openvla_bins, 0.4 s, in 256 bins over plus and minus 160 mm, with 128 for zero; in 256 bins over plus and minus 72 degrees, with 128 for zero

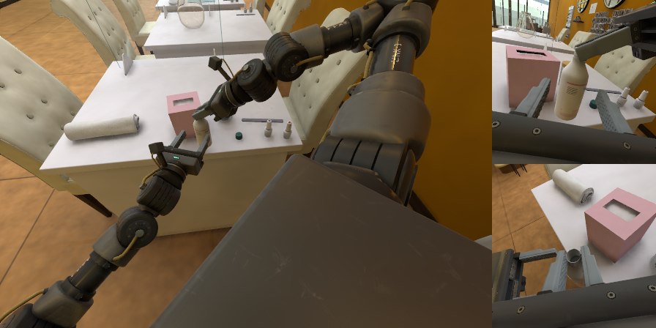R -139 -152 574, -80 21 56, 23 -76 61, 21. L -155 -81 583, 24 -75 61, 97 18 -15, 68. Camera 526, 0 -63 -78

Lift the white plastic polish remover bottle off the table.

128 128 128 128 128 128 1 128 128 128 128 128 128 157
